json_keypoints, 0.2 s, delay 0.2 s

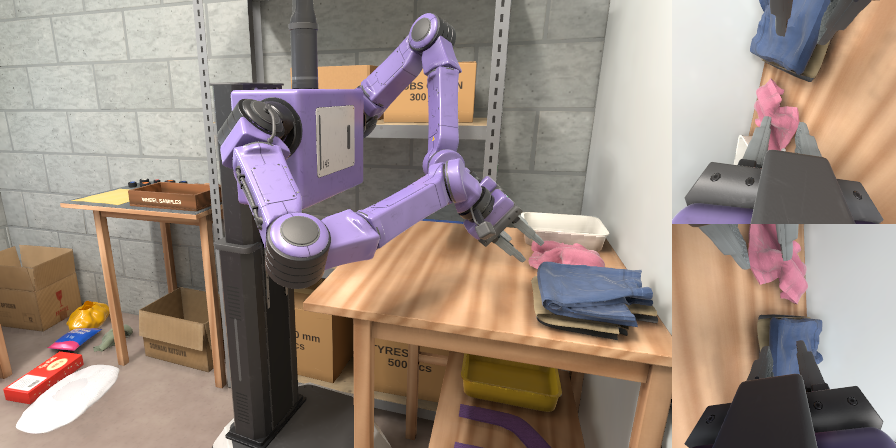R 557 -36 98, 67 38 -63, 61 18 77, 36. L 522 85 98, 77 5 -63, -62 -18 -77, 36. Base. Camera 595 -961 393, -42 86 -28, 90 44 -1
{"right": {"points": [476.3, -82.2, 174.3, 540.1, -41.6, 77.1, 574.3, -31.3, 119.8]}, "left": {"points": [429.2, 79.3, 173.9, 504.5, 79.7, 76.3, 539.4, 89.9, 119.5]}, "base": [0.0, 0.0, 0.000]}

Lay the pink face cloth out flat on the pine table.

{"right": {"points": [476.0, -82.9, 174.6, 539.8, -42.3, 77.3, 574.0, -32.0, 120.0]}, "left": {"points": [428.2, 78.8, 174.8, 503.5, 79.3, 77.2, 538.4, 89.5, 120.4]}, "base": [-0.1, 0.0, 0.105]}
